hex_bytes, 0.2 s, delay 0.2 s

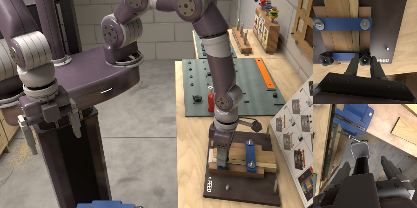R -258 468 591, 0 100 0, -84 0 -55, 94. L 177 700 762, 0 100 0, -37 0 -93, 35. Base. Camera 1630, -2 54 84, 100 4 0

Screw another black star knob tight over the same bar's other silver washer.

8008008008008008000008058048028017FF7E77AF800800800
